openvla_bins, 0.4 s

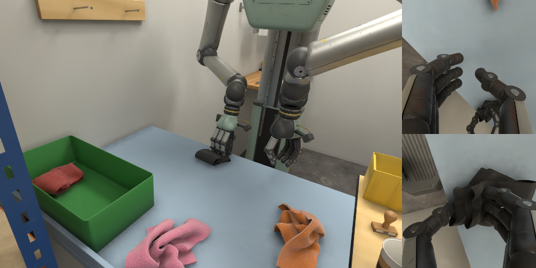R 89 61 981, -17 94 28, -59 13 -79, 42, tips 0 -31 145, 23 30 147, 0 29 146, -23 30 146. L 246 80 770, -5 90 43, -94 10 -32, 18, tips 0 18 145, 23 -17 147, 0 -17 146, -23 -17 147. Base. Camera 506, 5 -90 -44

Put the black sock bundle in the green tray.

126 129 125 121 126 132 64 128 131 127 128 126 128 128 127 128 128 127 128 128 128 128 128 128 128 36 128 128 128 128 128 128 128 128 128 128 128 128 128 128 128
